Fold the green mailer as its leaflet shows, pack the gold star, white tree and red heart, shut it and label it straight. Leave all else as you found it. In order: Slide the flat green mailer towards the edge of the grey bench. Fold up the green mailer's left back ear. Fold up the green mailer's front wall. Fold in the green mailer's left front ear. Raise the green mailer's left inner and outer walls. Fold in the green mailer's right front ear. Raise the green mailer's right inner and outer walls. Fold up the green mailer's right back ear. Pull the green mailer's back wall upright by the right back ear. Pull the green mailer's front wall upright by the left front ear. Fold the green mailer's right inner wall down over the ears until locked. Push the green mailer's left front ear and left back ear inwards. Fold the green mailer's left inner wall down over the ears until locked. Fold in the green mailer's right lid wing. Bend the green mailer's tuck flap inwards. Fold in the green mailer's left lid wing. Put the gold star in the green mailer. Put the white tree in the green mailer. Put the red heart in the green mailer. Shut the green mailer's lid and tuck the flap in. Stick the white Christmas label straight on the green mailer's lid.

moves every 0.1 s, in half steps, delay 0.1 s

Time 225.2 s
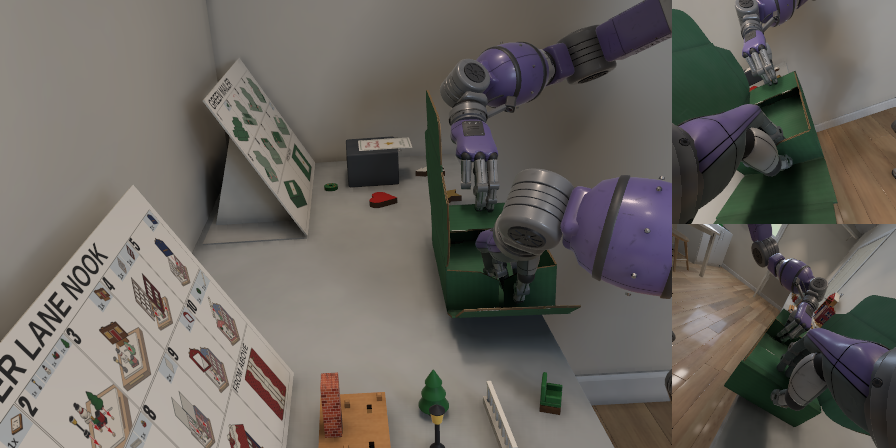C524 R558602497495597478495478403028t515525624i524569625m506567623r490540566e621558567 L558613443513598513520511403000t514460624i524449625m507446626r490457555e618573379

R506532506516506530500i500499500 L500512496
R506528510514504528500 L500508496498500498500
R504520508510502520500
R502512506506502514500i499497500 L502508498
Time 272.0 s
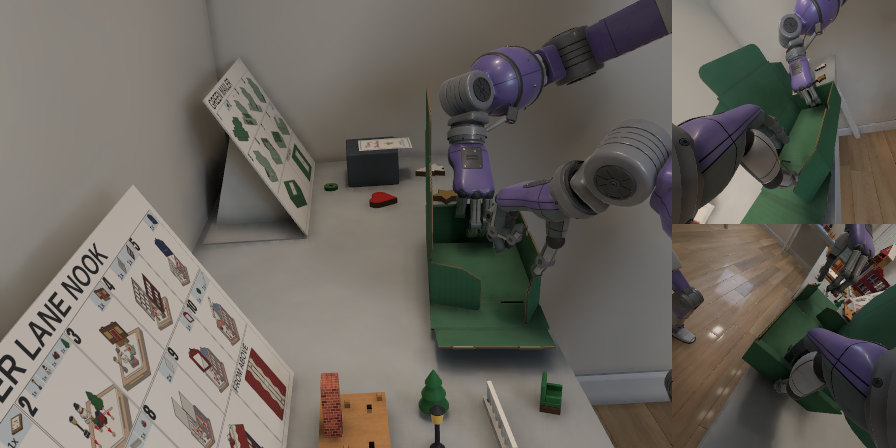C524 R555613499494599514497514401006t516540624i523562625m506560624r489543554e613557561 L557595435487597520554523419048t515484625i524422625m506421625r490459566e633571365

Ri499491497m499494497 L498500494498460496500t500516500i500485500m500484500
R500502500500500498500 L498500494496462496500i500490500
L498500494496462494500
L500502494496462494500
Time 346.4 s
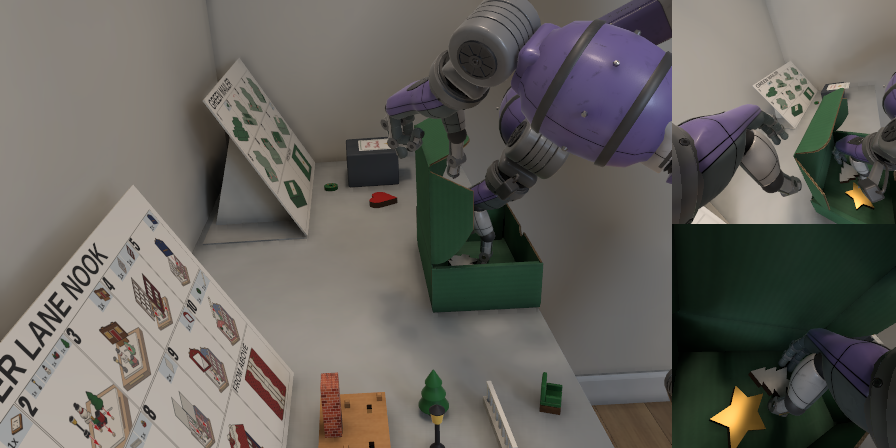C524 R546616477498600501425498566051t515513624i524578625m506578625r490541562e594555529 L529562444507595532567519428061t515492624i524415625m507415625r490460567e600550378

Rt500499500r500499503
hold
Rt500501500
hold
R500498500t500496500i500505500m500505500
R500484500t500489500i500510500m500511500
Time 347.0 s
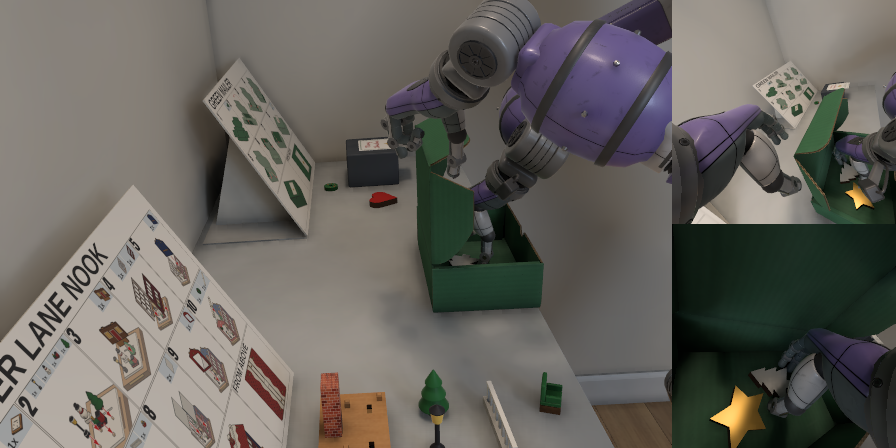C524 R546616477498600501425498566050t515512624i524577625m506577625r490540566e594555529 L529562444507595532567519428061t515492624i524415625m507415625r490460567e600550378

R500466500t500485500i500515500m500515500
R502448500t500484500i500517500m500517500e490476508
R508440502t500488499m500514500e488470512
R520436506t500495500i500509500
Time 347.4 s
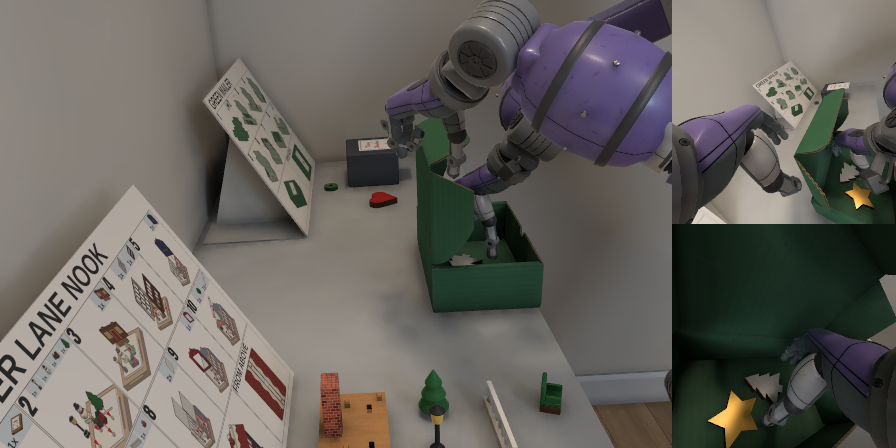C524 R546608477498600501425498566086t515494625i524596626m506595625r490540566e593553530 L529563444507595532567519428061t515492624i524415625m507415625r490460567e600550378

R530440512i500504500
R540450524500494500500
R548466538500488500500e510472558
R552480552500482500500e516462574
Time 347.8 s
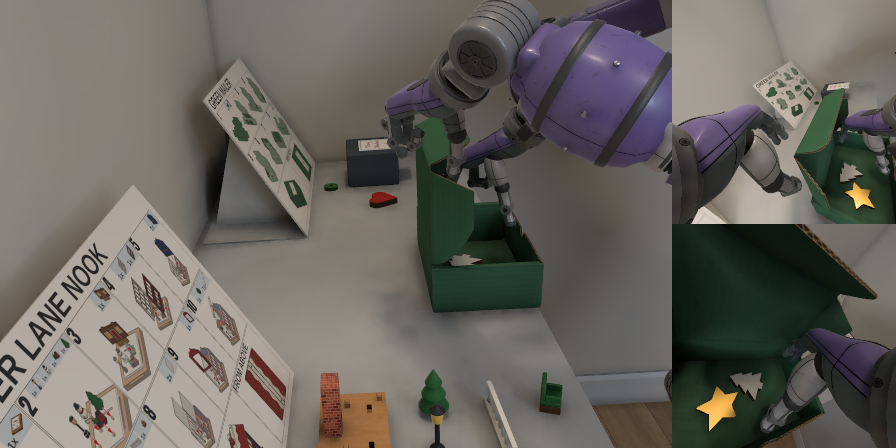C524 R553597481497600500423498564094t515492624i524601626m506601625r490540566e593548536 L529562444507595532567519428061t515492624i524415625m507415625r490460567e600550378

R550492562502476502500e530468584
R544502568502472500500e544480590
R536506572500470500500e556480594
R522508576500468500500e568482596
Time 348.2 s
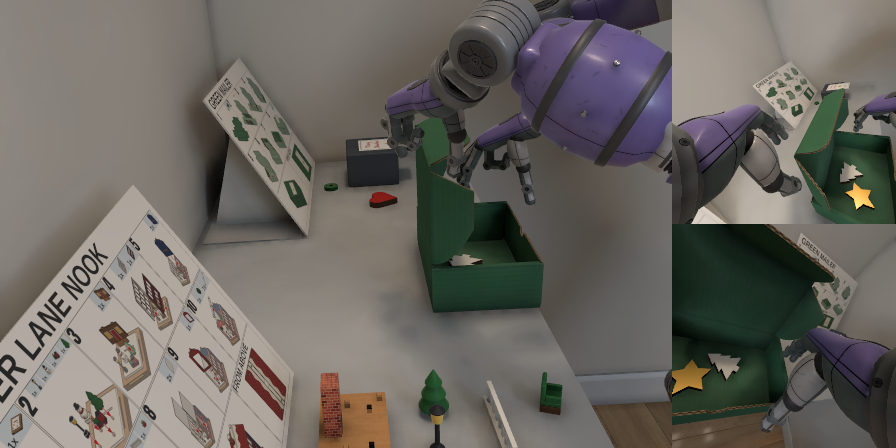C524 R563596494496600501413496549094t515492624i524601626m506601625r490540566e599542553 L529563444507595532567519428061t515492624i524415625m507415625r490460567e600550378

R504508576500468502500e576478590
R484512576500468500500e576476578
R466514578502466500500
R450516578502464500500
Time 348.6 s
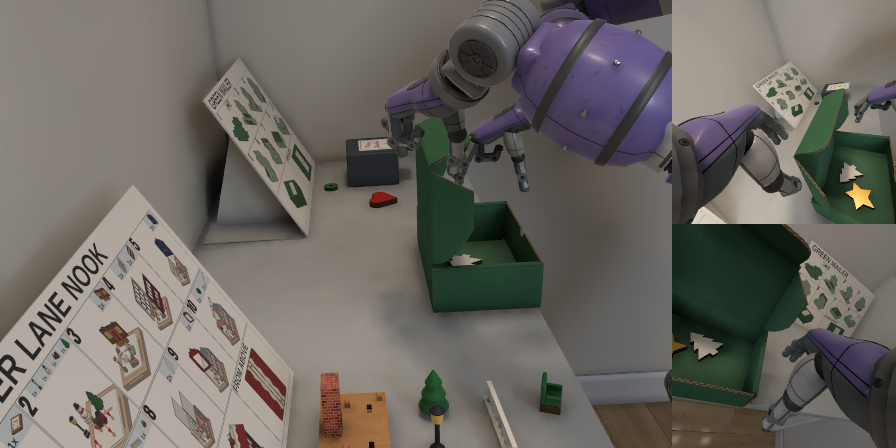C524 R563598510496600500404496528094t515492624i524601626m506601625r490540566e614538571 L529562444507595532567519428061t515492624i524415625m507415625r490460567e600550378

R438516576500464500500
R428518576500464498500
R422518574500466498500
R418518570500468500500
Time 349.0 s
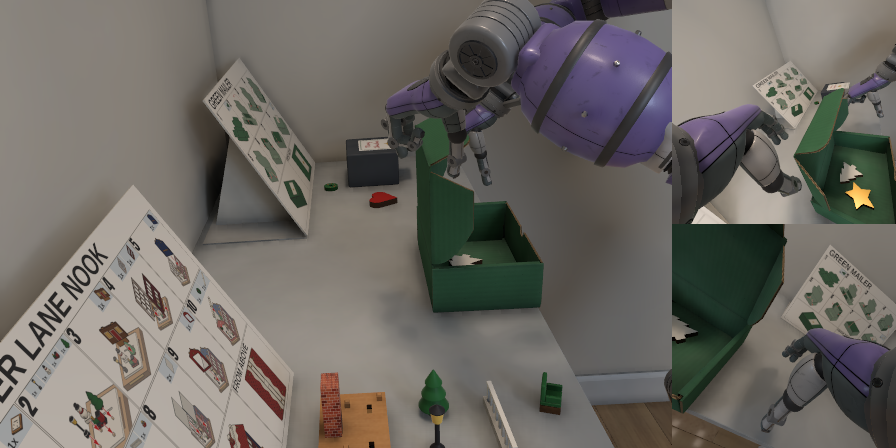C524 R550601525497600500400497502094t515492624i524601626m506601625r490540566e624533579 L529562444507595532567519428061t515492624i524415625m507415625r490460567e600550378

R416520570500466500500e480486490
R418520566500468500500
R418516566500468500500
R424516558500472500500
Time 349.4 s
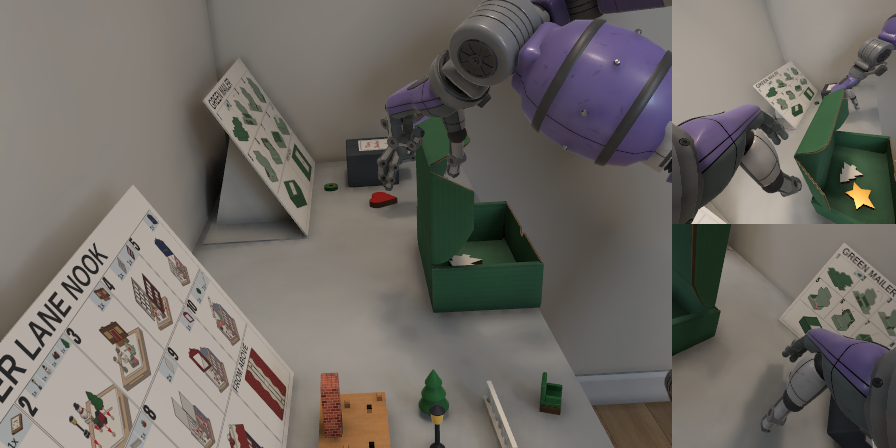C524 R533606540498600499402498479094t515492624i524601626m506601625r490540566e621531578 L529562444507595532567519428061t515492624i524415625m507415625r490460567e600550378

R428510552500476502500
R450512538500482500500
R470508522500488500500
R486504510
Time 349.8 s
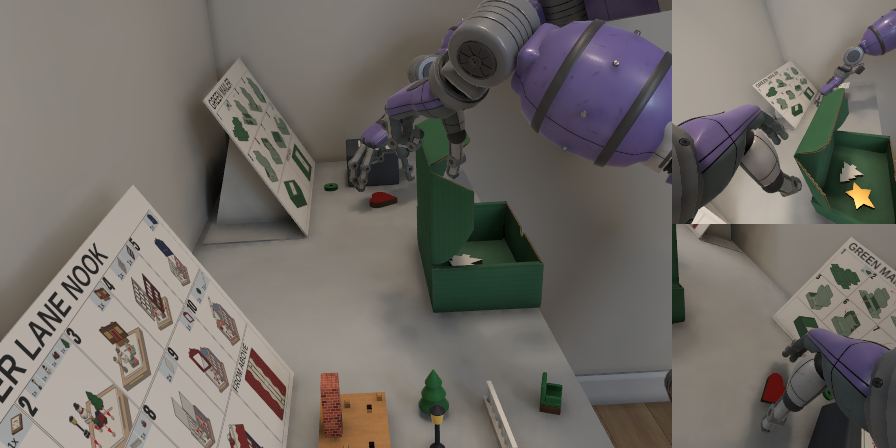C524 R520608549499600498407498464094t515492624i524601626m506601625r490540566e612534570 L529563444507595531567519428061t515492624i524415625m507415625r490460567e600550378

hold
hold
R498514504t500502500i500498500m500498500
R496530506t500508500i500493500m500492500
R498538504t500512500i500489500m500488500
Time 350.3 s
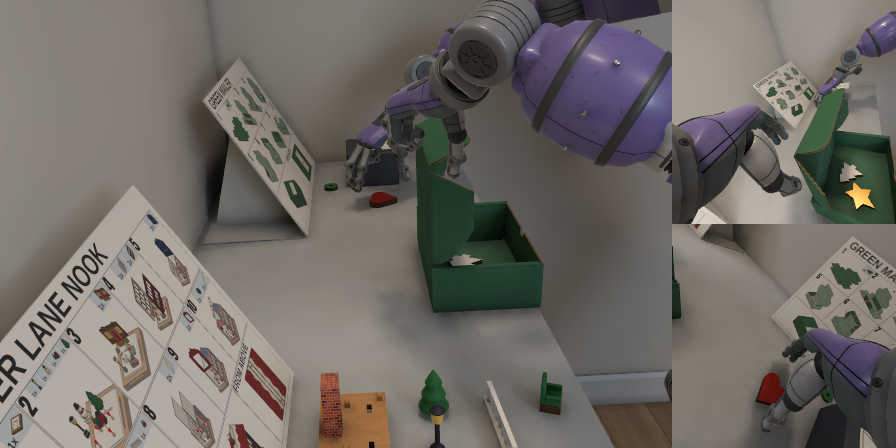C524 R519609550499600498407498462093t515493624i524601626m506601625r490540566e610536568 L529562444507595532567519428061t515492624i524415625m507415625r490460567e600550378

R500534500t500511500i500489500m500488500
R500526500t500511500i500490500m500488500
R500518500t500511500i500489500m500488500
Rt500511500i500490500m500488500
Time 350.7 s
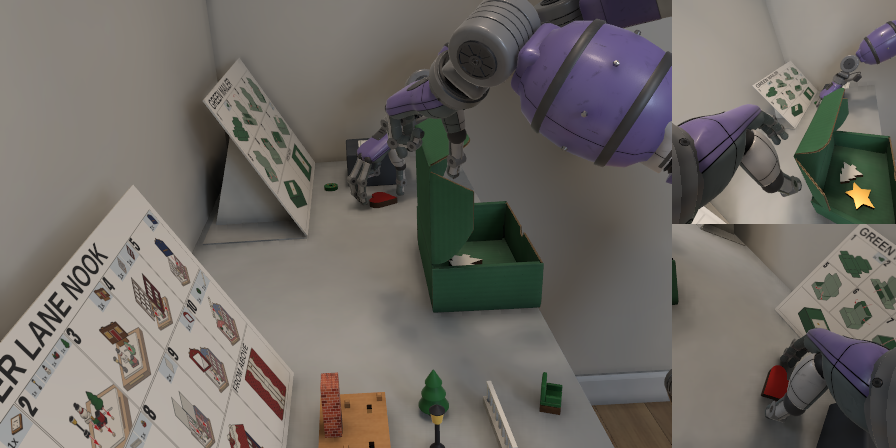C524 R519616551499600498407498462065t515506625i524587626m506586625r490540566e609541566 L529562444507595532567519428061t515492624i524415625m507415625r490460567e600550378

Rt500510500i500489500m500488500
Rt500509500i500488500m500489500
Rt500501499i499498499m500500499
Rt501510498i499496498m500500498r500500498
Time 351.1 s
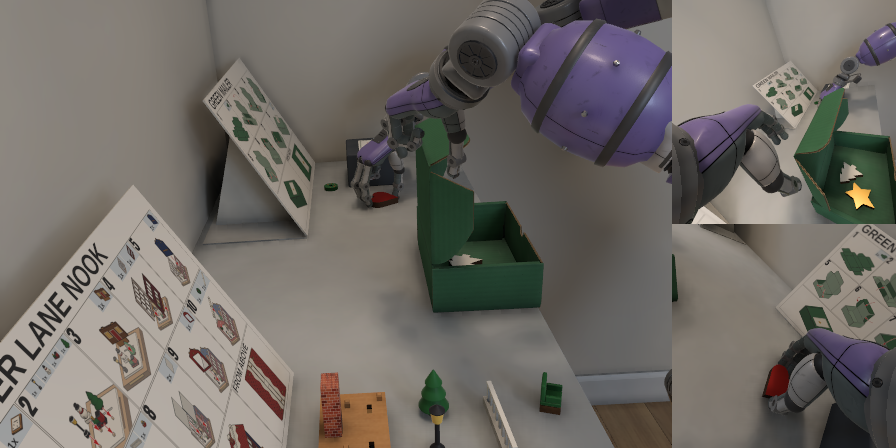C524 R519617551499600498407498462045t515515625i524577626m506572626r490540566e609541565 L529562444507595532567519428061t515492624i524415625m507415625r490460567e600550378

Rt502519497i498493498m500497498r500500497
Rt502520497i499491499m500494499r500500497
Rt502520496i499487498m500491498r500500497
Ri499485498m500490498r500500497
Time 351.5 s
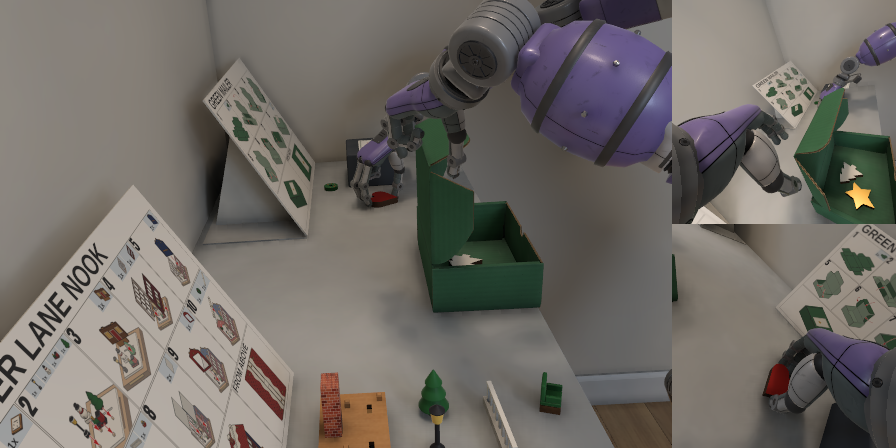C524 R519617551499600498407498462043t515517624i524578625m506573625r490540563e609541565 L529562444507595532567519428061t515492624i524415625m507415625r490460567e600550378

Rm500492498
Rr500501497
hold
R500492500
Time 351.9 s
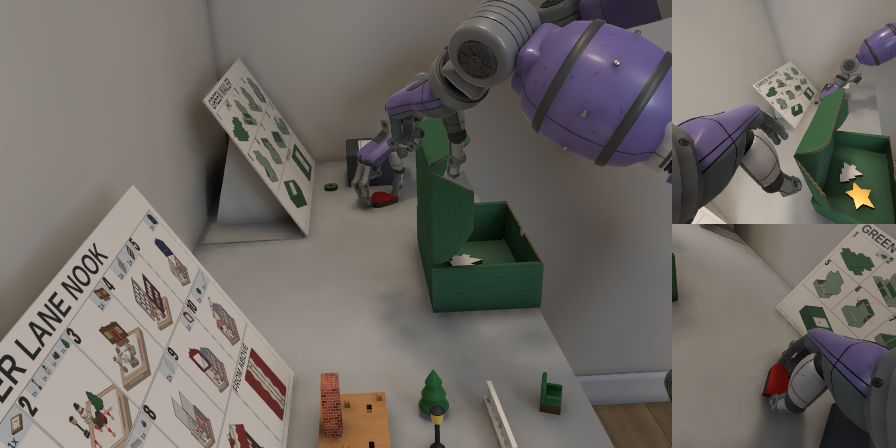C524 R519617551499600498407498462042t515517624i525578625m506570624r490541560e609541565 L529562444507595532567519428061t515492624i524415625m507415625r490460567e600550378

R500482500m500495498r500501498
R500462498
R506448496e510462524
R530450478500506500500m500495499r500501499
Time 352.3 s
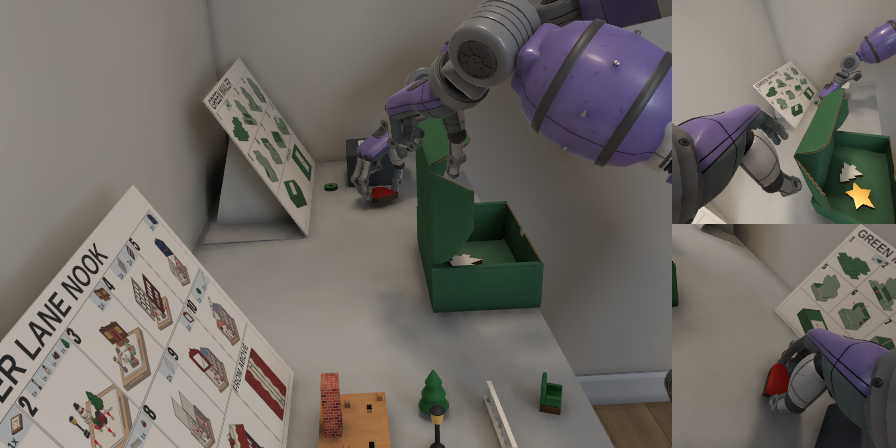C524 R519613551499600498407498462042t515517624i525578626m506570624r490542557e610539567 L529563444507595532567519428061t515492624i524415625m507415625r490460567e600550378

R558460458500512500500
R574468442500516502500
R580474432500518500500
R580478426498520500500
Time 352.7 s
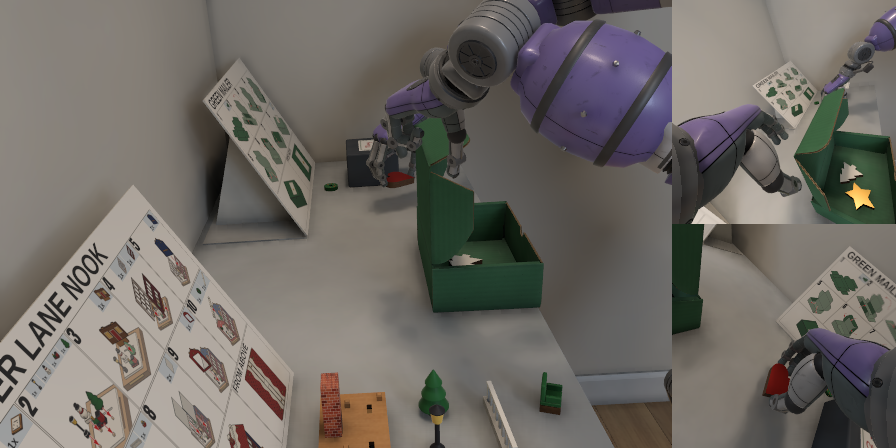C524 R529604544497600499405497469041t515517624i525578626m506570625r490543556e617529576 L529562444507595532567519428061t515492624i524415625m507415625r490460567e600550378

R578478424498520500500
R578478424498520500500
R574478426500520500500
R568480430500522500500
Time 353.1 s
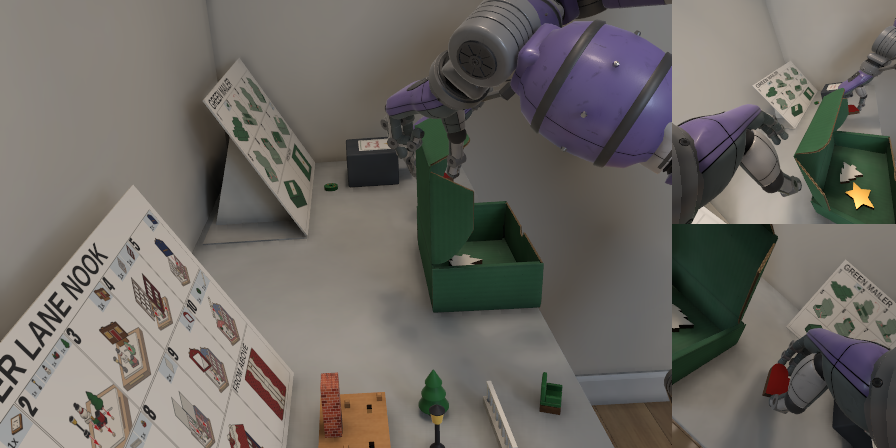C524 R545600528497600499402497483041t515518624i525578626m506570625r490543556e624528580 L529562444507595532567519428061t515492624i524415625m507415625r490460567e600550378

R564482432498522500500
R554486432498520500500e472508482
R544488432500520500500e456510470
R526490426500520498500e440514458
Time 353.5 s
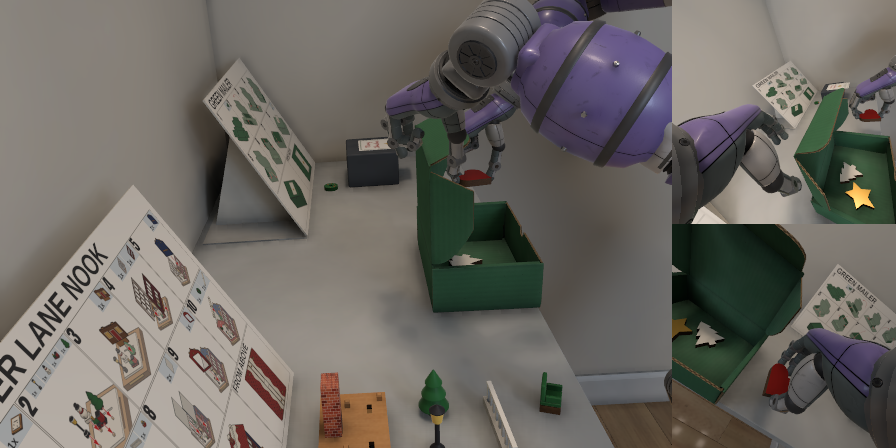C524 R559596514496600499400496498041t515518624i525578626m506570625r490543556e622530579 L529562444507595532567519428061t515492624i524415625m507415625r490460567e600550378

R514496422500520498500e430520444
R498500420500518498500e424518430
R486504422500518498500
R472512428500522498500i497485497
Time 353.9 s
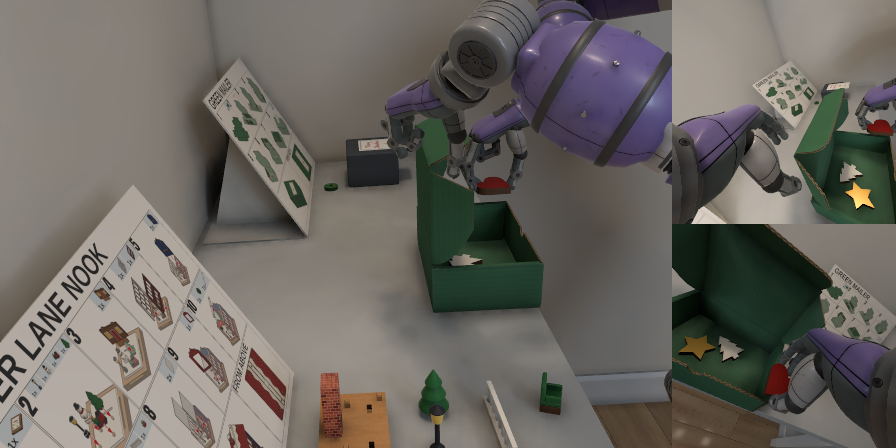C524 R562594498496600500401496512041t515518624i525578626m506570625r490543556e609534568 L529562444507595531567519428061t515492624i524415625m507415625r490460567e600550378

R464524440500524498500
R460540464500524500500
R462552490500524500500
R474558504500518500500e494526476
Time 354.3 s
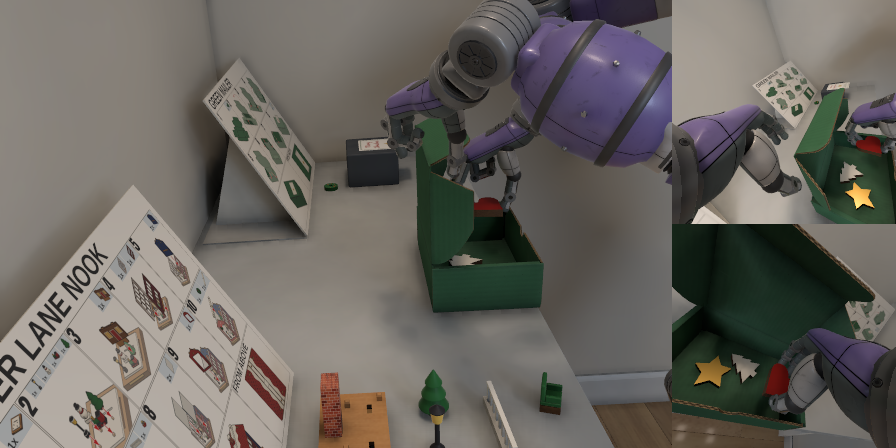C524 R555599486498600500404498529041t515517624i524578625m506570625r490543556e598540552 L529563444507595531567519428061t515492624i524415625m507415625r490460567e600550378

R488554506498508500500
R496552504
R500548502
R500538500
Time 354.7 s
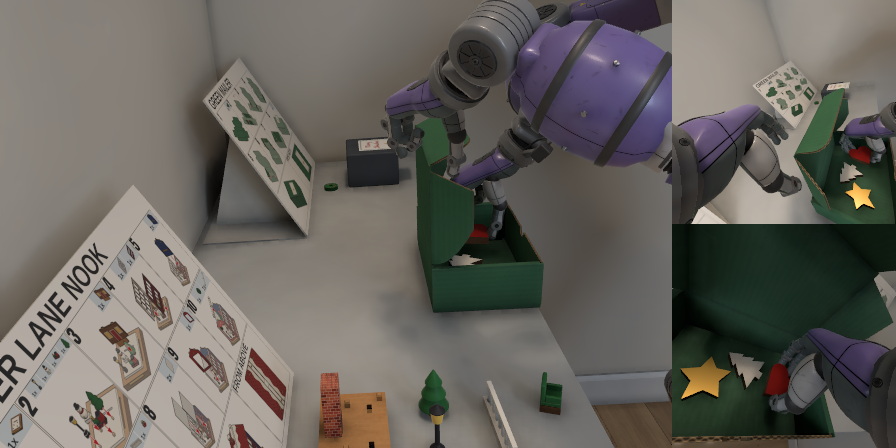C524 R552611487498600500407498536041t515517624i524578625m506570625r490543556e598545548 L529562444507595531567519428061t515492624i524415625m507415625r490460567e600550378

R500524500500500500500
R500510500
hold
R500500500
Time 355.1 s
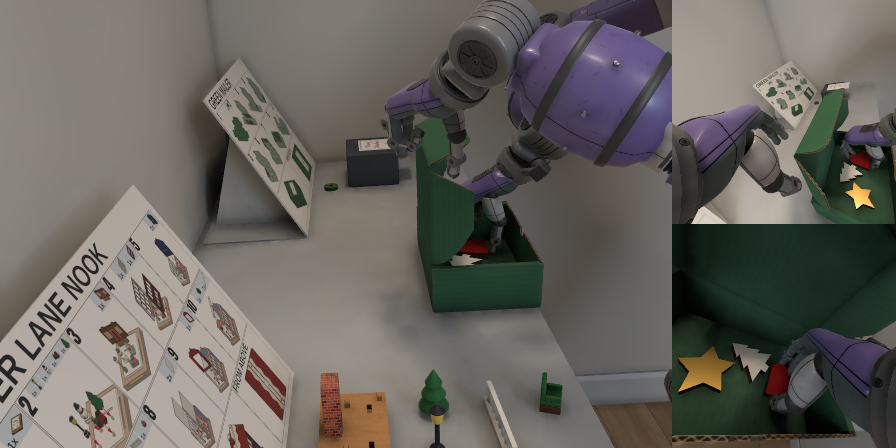C524 R552616487498600500407498537041t515517624i524578625m506570625r490543556e598548548 L529562444507595532567519428061t515492624i524415625m507415625r490460567e600550378

hold
Rt501515498i498489498m501497499
Rt500505500i499496500m500499500
Rt500499500i500501500m500501500
Rt500499500
Rt500499500i500502500m500502500
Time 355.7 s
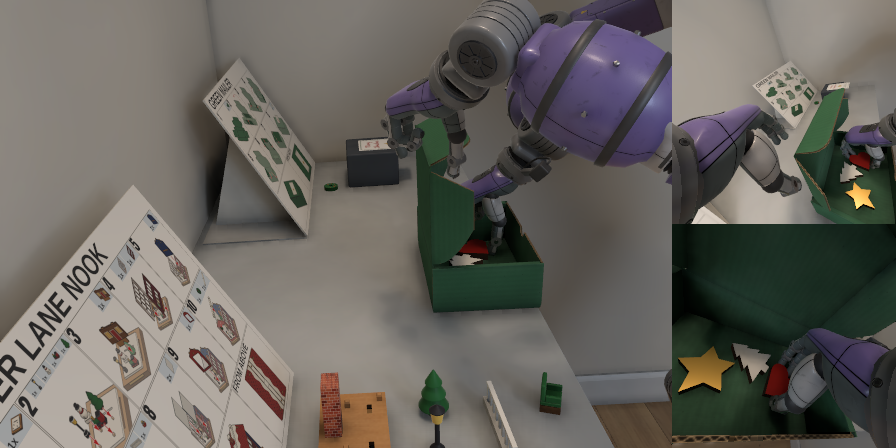C524 R552616487498600500407498536044t515516624i524579626m505570625r490543556e598548548 L529562444507595532567519428061t515492624i524415625m507415625r490460567e600550378

Rt500498500i500502500m500503500
Rt500495500i500506500m500508500r500499502
Rt500494500m500511500r500499505
Rt500497500i499502500r500499505
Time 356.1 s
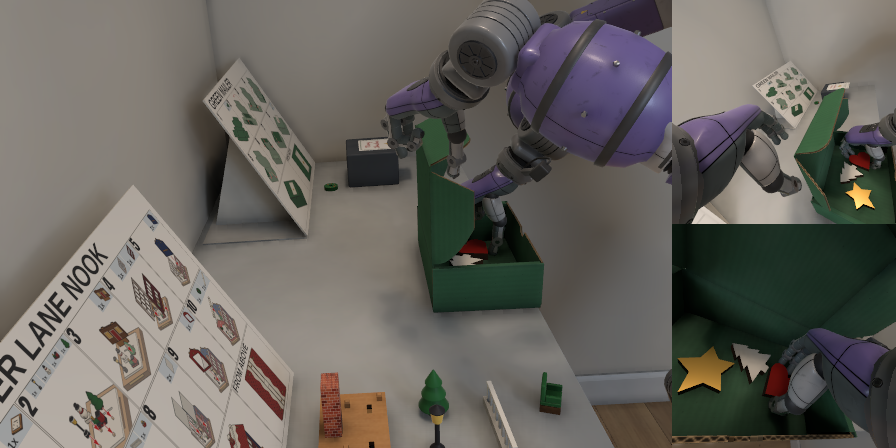C524 R552616487498600500407498536050t515513624i524582626m506574625r490543556e598548548 L529562444507595532567519428061t515492624i524415625m507415625r490460567e600550378

Ri499499500m501505500r500499506
Rr500499505
Ri500499500r500499504
hold
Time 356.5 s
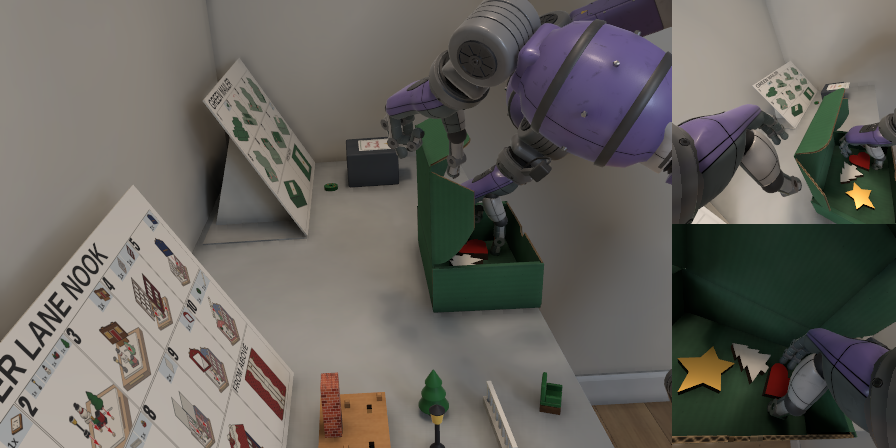C524 R552616487498600500407498536059t515510624i523584626m506583625r490541564e598548548 L529562444507595532567519428061t515492624i524415625m507415625r490460567e600550378

hold
R500484500t500499500i500501500m500502501 L502500498
R500466500e494478504 L506500496
R500448500m500501500e492470506 L504500496502502500500
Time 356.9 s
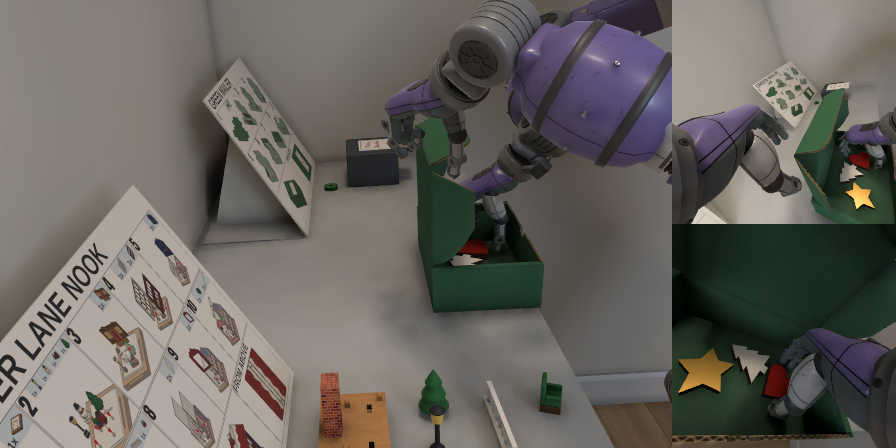C524 R552614487498600500407498536059t515510624i524584626m507584625r490540566e598548548 L529563443507595531567519428061t515492624i524415625m507415625r490460567e601550378

R500438500e492468508 L502500498
R502432502e496468512 L500500500500500500500
R508430506500496500500e500466520
R522432516496488502500e514464540
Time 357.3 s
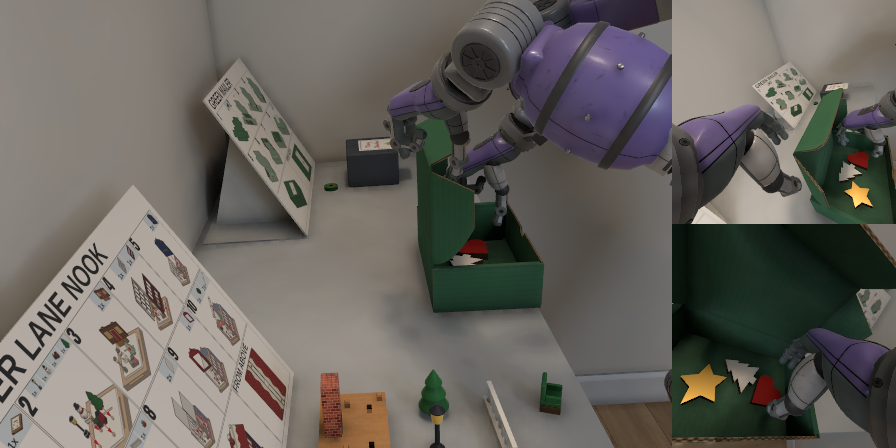C524 R552601487498600500407498536060t515509624i524585626m507585625r490540566e597541550 L529562443507595532566520428061t515492624i524415625m507415625r490460567e601550378

R538436526494478504500
R542436534492472506500
R538442538492472504500
R526442544492470504500
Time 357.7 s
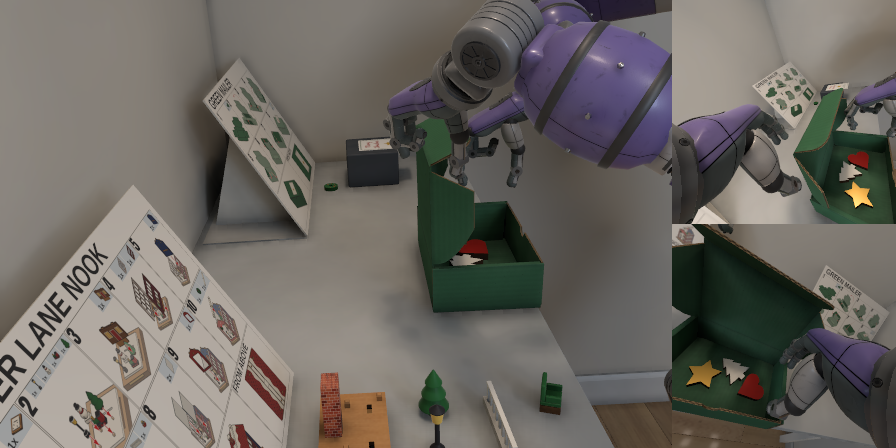C524 R559588493495600495402496521060t515509624i524585626m507585625r490540566e603534561 L529562443507595532566520428061t515492624i524415625m507415625r490460567e601550378

R514442548492468504500
R502442550492466504500
R488442550490466504500
R472446546490466504500e568466544
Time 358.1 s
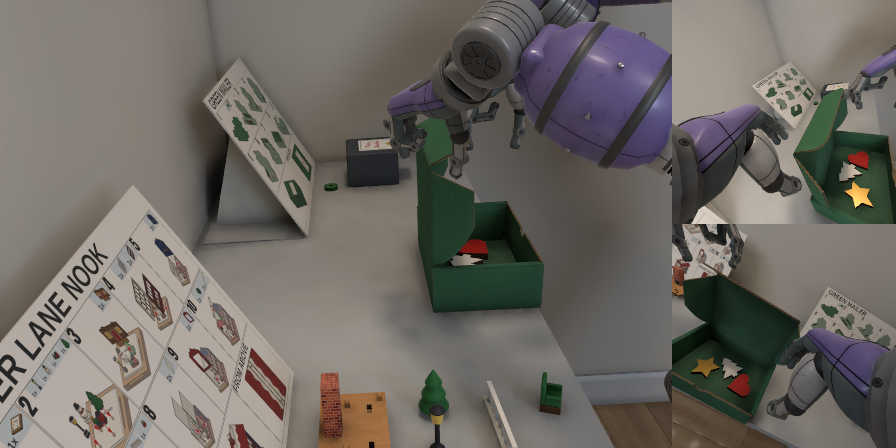C524 R561575502493599488400493497060t515509624i524585626m507585625r490540566e619527577 L529562443507595532566520428061t515492624i524415625m507415625r490460567e601550378

R462452538490464504500
R450456530490462506500
R442462522490462506500
R438472510492462504500
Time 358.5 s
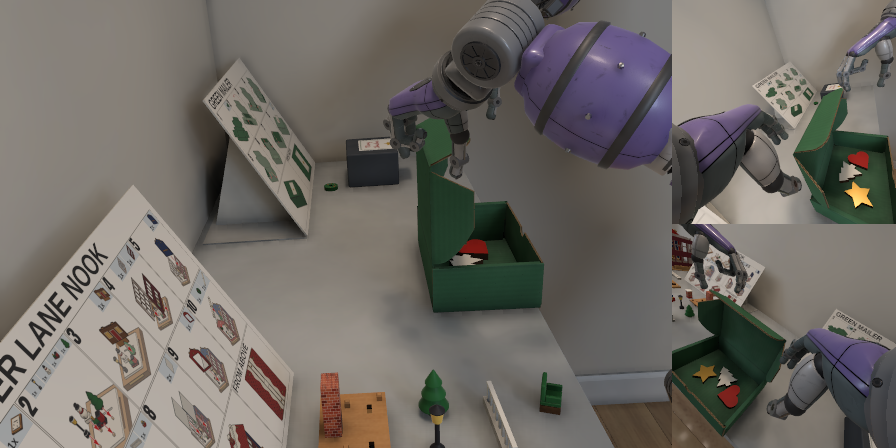C524 R553565509495598479405489472060t515509624i524585626m507585625r490540566e629522583 L529562443507595532566520428061t515492624i524415625m507415625r490460567e601550378

R438478500492464504500
R438486490490464504500
R440496482492464504500
R446504474494466504500
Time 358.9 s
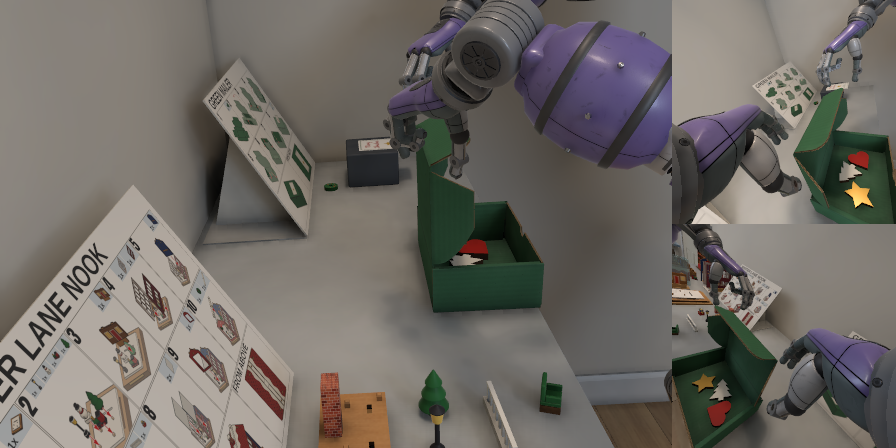C524 R540561509499596471415484449060t515509624i524585626m507585625r490540566e622522580 L529562443507595532566520428061t515492624i524415625m507415625r490460567e601550378

R456508472494470502500
R470508480494480502500
R480504486496486502500
R492502494
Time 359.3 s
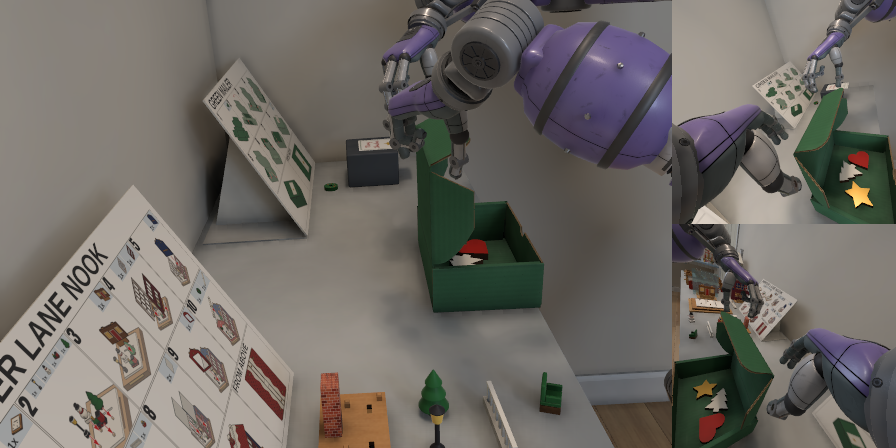C524 R532562504503594467426480435060t515509624i524585626m507585625r490540566e612526572 L529562443507595532566520428061t515492624i524415625m507415625r490460567e601550378

Re498494498
R500502500
hold
R500504500 L500504502
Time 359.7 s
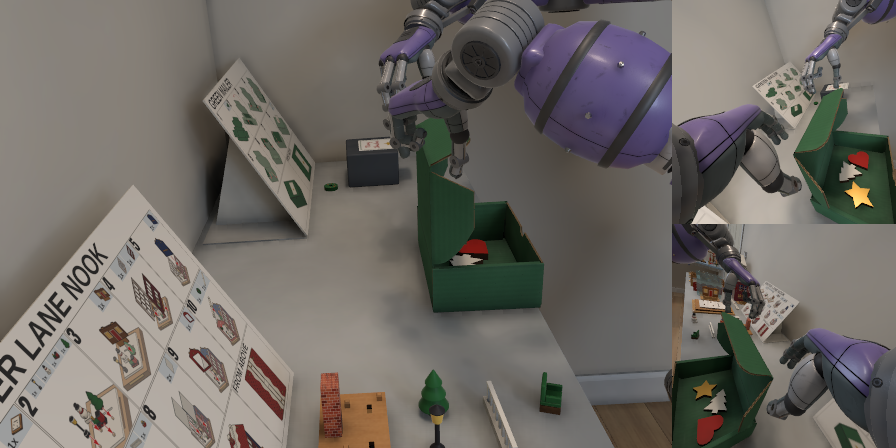C524 R531562503503594467428480434060t515509624i524585626m507585625r490540566e610525571 L529562443507595532566520428061t515492624i524415625m507415625r490460567e601550378

R500514496 L500514504
R500528494 L500528508
R500536490500498500500 L500536508
R500536490 L500536510
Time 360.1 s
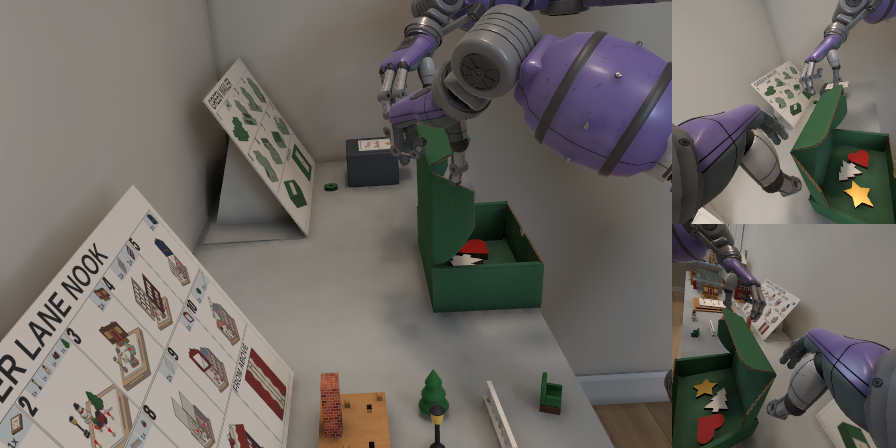C524 R531566502504594467428480434060t515509624i524585626m507585625r490540566e610527570 L529566444507595532566520428061t515492624i524415625m507415625r490460567e601552378

R500534492 L500534508
R502532492500498500500 L502534510500502500500
R508522486498488498500 L510522514500510500500
R514508480498482498500 L516506518502516498500
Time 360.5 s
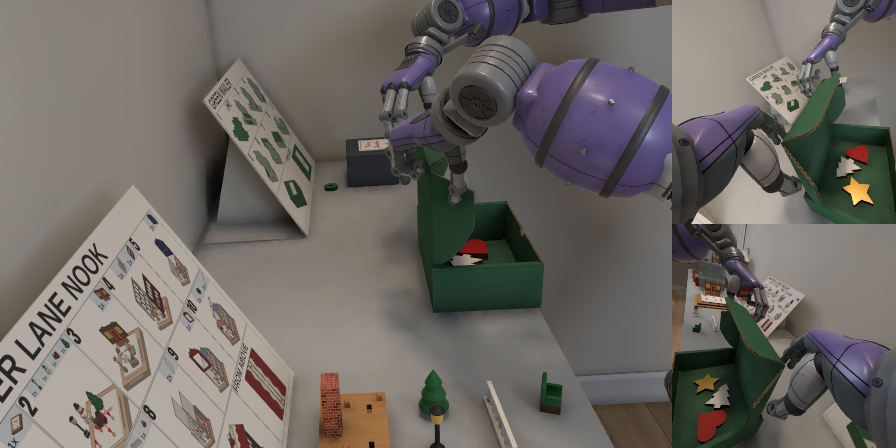C524 R531573500504594467429480432060t515509624i524585626m507585625r490540566e610530569 L530573446507595532565520427061t515492624i524415625m507415625r490460567e603555379

R514500478500494500500 L516500520500502500500
R512498480502512502500 L514500520498484502500
R514500476502518504500e512480514 L516500524500480506500
R516500474500514508500t501500500 L518500526502484508500t501499501
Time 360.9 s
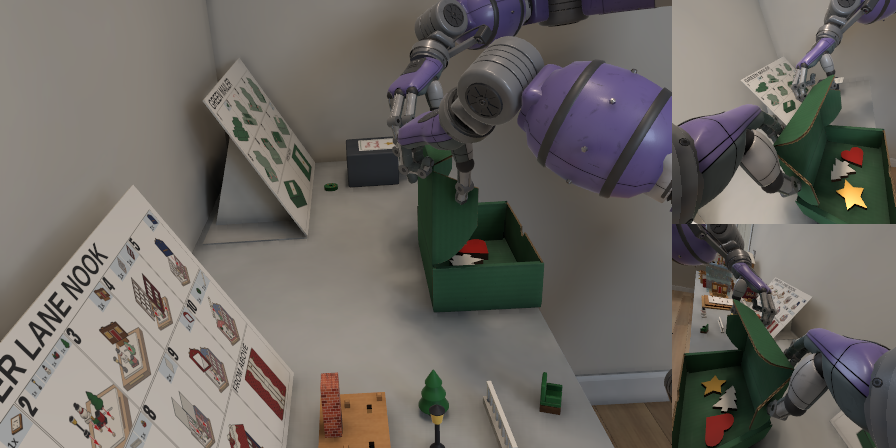C524 R534574496504594468429480432061t514508624i524585626m507585625r490540566e609531569 L533574450506595531567520428062t514492624i524415625m507415625r490460567e603557380

R522506482496508516500 L524506516504492514500e526518478
R530512494496502522500t502501500 L530512506506498522500t502498501e538522468
R536514500496498524500 L534514500506502524500t502497500
R534512498494496524500t502502500 L534514498506504524500t501499500i500501500m500501500
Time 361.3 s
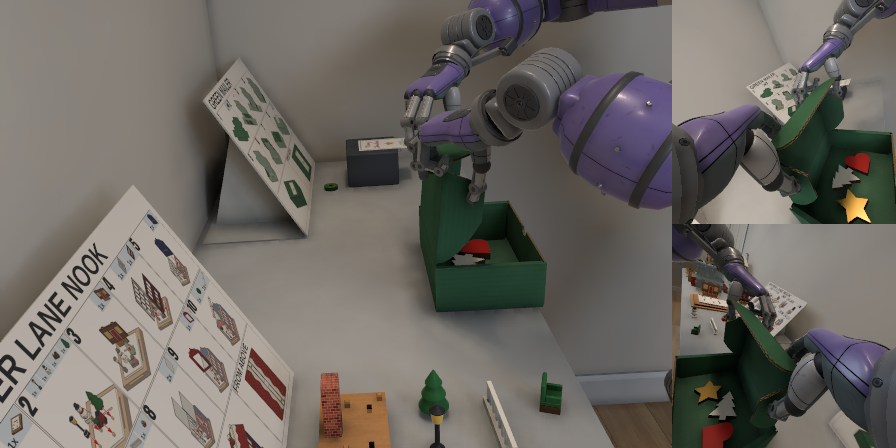C524 R539575493491594466430470436062t514508624i524585626m507585625r490540566e614529573 L538575453493594534567530432062t514492625i524415625m507415625r490460567e609560375

R532520500492494524500 L532520498508506522500t501493500i499505500m499504500r500500498
R528524500492492522500 L528524498510508522500t501488499i499508500m499507499r500500497
R526526500492492520500 L526526498510508520500r500500497
R526528500490490518500 L526530496510508518500t500492500i500507500m500504500r500500497
